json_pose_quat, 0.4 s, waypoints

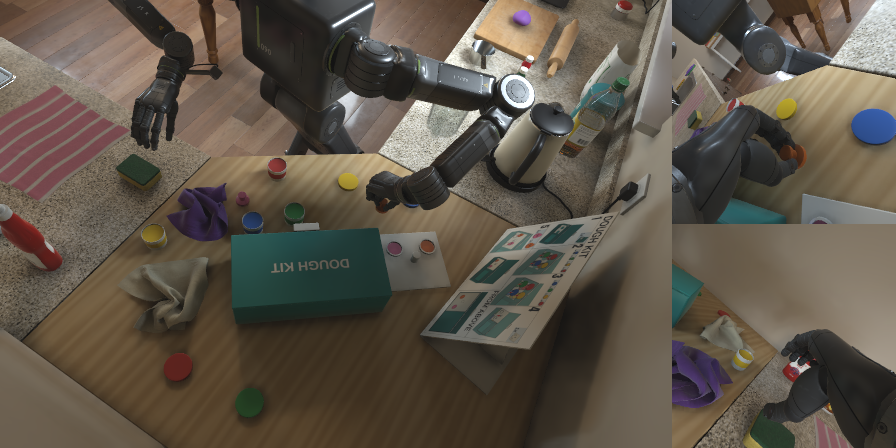R 376 -77 154, 48 28 -83, 72 42 56, 72, tips 15 3 124, 21 91 125, 4 91 125, -12 91 122, -28 92 108. L 66 385 76, 1 0 -100, 19 98 0, 9, tips 16 -31 125, 24 -56 126, 6 -53 125, -10 -42 58, -22 -41 53. Base. Camera 696 642 988, -46 -27 -85, -67 74 12
{"right": {"position": [0.376, -0.077, 0.154], "rotation": [0.143, 0.476, 0.830, 0.254], "gripper": 0.072, "thumb": [0.015, 0.003, 0.124], "index": [0.021, 0.091, 0.125], "middle": [0.004, 0.091, 0.125], "ring": [-0.012, 0.091, 0.122], "little": [-0.028, 0.092, 0.108]}, "left": {"position": [0.066, 0.385, 0.076], "rotation": [0.003, 0.097, 0.995, 0.000], "gripper": 0.009, "thumb": [0.016, -0.031, 0.125], "index": [0.024, -0.056, 0.126], "middle": [0.006, -0.053, 0.125], "ring": [-0.010, -0.042, 0.058], "little": [-0.022, -0.041, 0.053]}, "base": [0.000, 0.000, 0.000]}

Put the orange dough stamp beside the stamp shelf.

{"right": {"position": [0.376, -0.076, 0.154], "gripper": 0.073, "ring": [-0.012, 0.092, 0.122], "little": [-0.028, 0.093, 0.108]}, "left": {"position": [0.062, 0.383, 0.034], "rotation": [0.003, 0.096, 0.995, 0.000], "gripper": 0.000, "thumb": [0.016, -0.039, 0.123], "index": [0.022, -0.049, 0.124], "middle": [0.006, -0.052, 0.125], "ring": [-0.010, -0.042, 0.059], "little": [-0.021, -0.040, 0.054]}}
